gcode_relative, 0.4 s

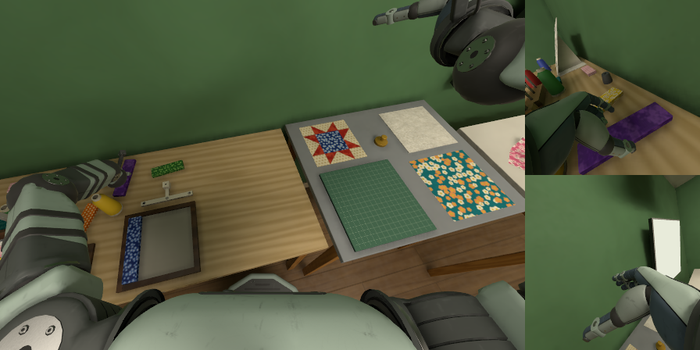R 508 -215 627, 83 45 -31, 54 -79 28, 81, tips 13 -10 103, 18 89 104, 3 90 105, -11 90 102. L 562 587 44, 54 4 -84, 6 -100 0, 40, tips 13 -4 104, 13 -75 106, 6 -36 62, -9 -34 55. Base. Head 0 58. Camera 122 1 749, 53 0 -85, 0 -100 0

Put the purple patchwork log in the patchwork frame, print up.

T1 G91 G1 X0.4 Y0.0 Z-0.1
T2 G91 G1 X5.0 Y0.0 Z-26.4 A0.0 B0.0 C0.0 S29.1
T2 M100 (thumb) 0.0 -9.5 0.0
T2 M100 (index) 0.0 7.2 0.0
